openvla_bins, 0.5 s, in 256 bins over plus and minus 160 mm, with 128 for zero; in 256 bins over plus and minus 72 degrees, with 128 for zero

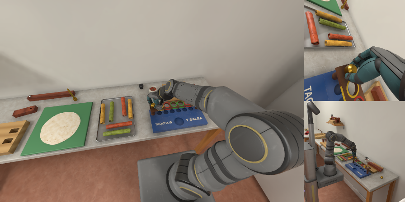R 7 22 658, 0 65 76, -70 -54 46, 20, tips 13 23 104, 17 56 106, 4 55 105. Base. Head -10 50. Camera 630, 0 -64 -77

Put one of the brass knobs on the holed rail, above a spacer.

127 129 128 128 156 161 15 127 127 128 128 128 128 128 128 128 128 128 128 128 128
